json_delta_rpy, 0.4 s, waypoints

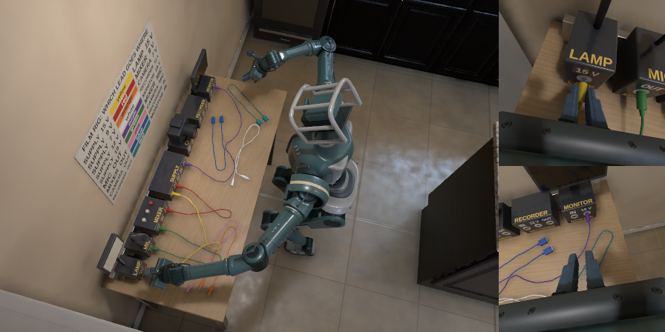R 442 -331 981, 61 0 -79, -1 -100 0, 12. L 593 633 829, 71 0 -70, 1 -100 1, 12. Base. Camera 138 848 2429, 10 -44 -89, -97 -25 2

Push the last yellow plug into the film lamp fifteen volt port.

{"right": {"position": {"x": 0.2, "y": -0.1, "z": -0.2}}, "left": {"position": {"x": 14.5, "y": 0.2, "z": 0.9}, "rotation": {"roll": -0.1, "pitch": -1.1, "yaw": 0.3}, "grip": 0.00}, "base": {"forward": -0.1, "left": -0.1, "turn_left": 0.0}}
